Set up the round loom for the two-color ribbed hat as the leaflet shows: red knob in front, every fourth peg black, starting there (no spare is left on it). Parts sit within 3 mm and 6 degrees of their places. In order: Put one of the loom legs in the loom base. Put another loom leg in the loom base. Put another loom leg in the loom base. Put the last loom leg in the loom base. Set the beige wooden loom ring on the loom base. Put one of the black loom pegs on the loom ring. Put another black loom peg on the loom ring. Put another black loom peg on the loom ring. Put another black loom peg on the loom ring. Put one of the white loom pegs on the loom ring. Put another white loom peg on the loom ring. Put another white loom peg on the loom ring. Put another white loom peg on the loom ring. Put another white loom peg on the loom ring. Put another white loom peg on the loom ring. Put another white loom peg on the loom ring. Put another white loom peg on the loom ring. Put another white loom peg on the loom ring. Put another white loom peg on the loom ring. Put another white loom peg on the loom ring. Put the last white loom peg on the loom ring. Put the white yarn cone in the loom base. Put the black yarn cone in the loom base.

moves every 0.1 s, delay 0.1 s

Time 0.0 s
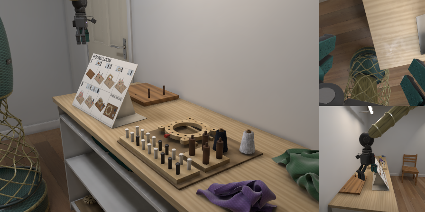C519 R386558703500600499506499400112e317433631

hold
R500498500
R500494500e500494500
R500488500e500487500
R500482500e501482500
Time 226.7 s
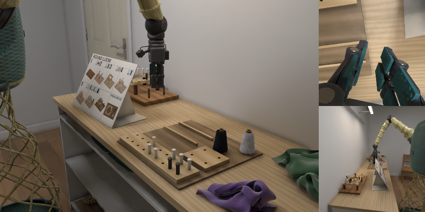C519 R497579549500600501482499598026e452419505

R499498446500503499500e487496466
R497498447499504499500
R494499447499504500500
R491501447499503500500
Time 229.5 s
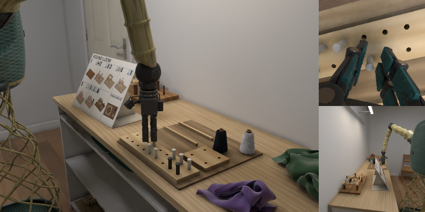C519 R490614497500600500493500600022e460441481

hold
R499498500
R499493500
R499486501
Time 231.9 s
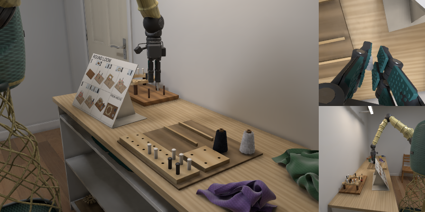C519 R493578571500600500488500599013e453418525

R488498552e496500541
R487497552500499500500e496501537
R486497552500499500500
R486498552
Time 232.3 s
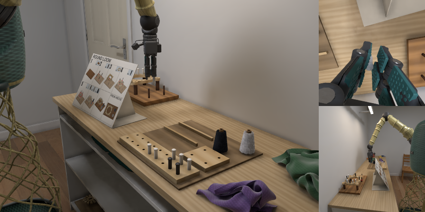C519 R488578595500600500487500599013e451418543

R486499552501499500500
R485498551501498500500
R484497550
R482497550
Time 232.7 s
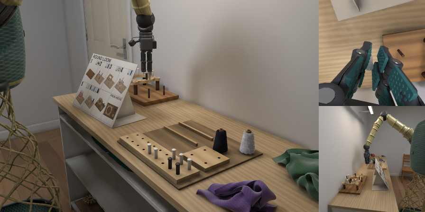C519 R482577618500600500485500599013e449420558

R481497551500499499500
R480498550
R478498549501499500500e486506533
R477498548e485506532
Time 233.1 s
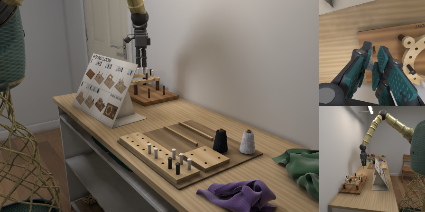C519 R474576640500600499484501599013e444422574

R475498547501499500500
R472498547
R470498545500499500500
R468499543500498500500
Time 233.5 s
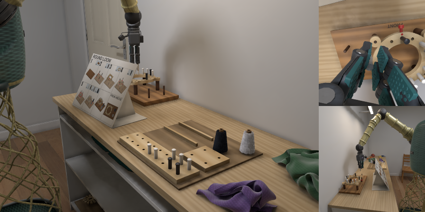C519 R463575661500600500482500598013e437425588

R467502540
R469506536
R478512525
R489515512
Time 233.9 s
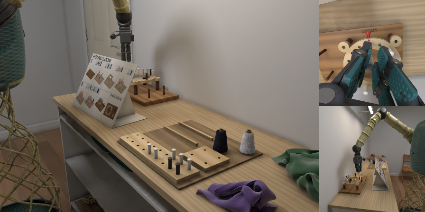C519 R449576679500600499481501598013e429429601

R496511504
hold
hold
hold
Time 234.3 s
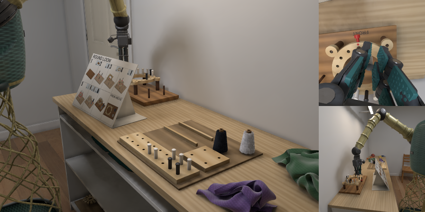C519 R446581682500600500481500598013e428432605

R500510500500499500500e500506505
R501521499e502513509
R501524499e502515510
R501520500
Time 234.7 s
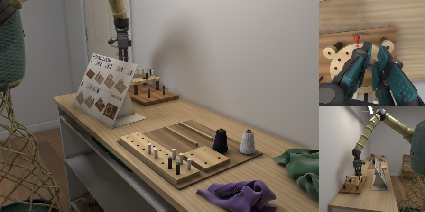C519 R446585682500600500480500598013e429435607

R500514500
R499510500
R499509500
R500508500
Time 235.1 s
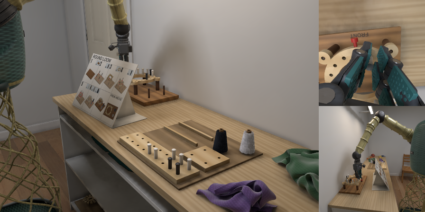C519 R447592682500600500480500598013e430440610

R500505500
hold
R500500499
hold
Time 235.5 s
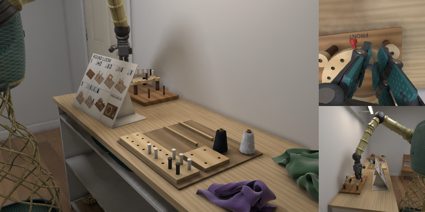C519 R447595682500600500480500598013e430441611

hold
R500500500
R500500500500500500510
R500500500500500500504
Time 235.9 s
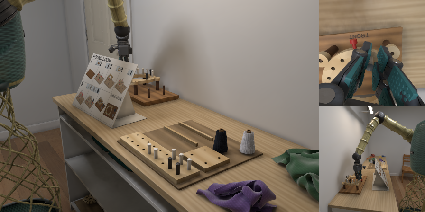C519 R447595682500600500480500598013e430441611

R500494500
R500484500
R500471500
R499457500
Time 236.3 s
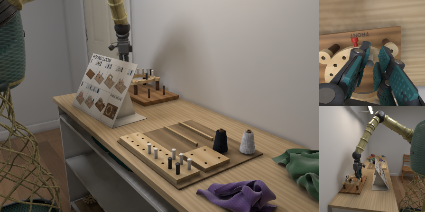C519 R447590682500600500480500598017e430439609

R499449500
R501446499500501500500
R505448494500502500500
R512452485499505501500e496470472
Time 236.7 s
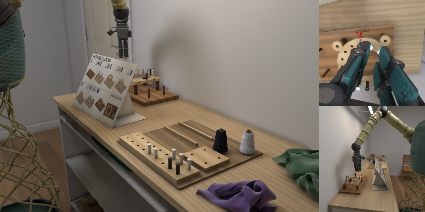C519 R447568681501600501481499598017e427426601

R521465474499509501509
R529485465500512500500
R533500459500514500500
R532505456500515501500
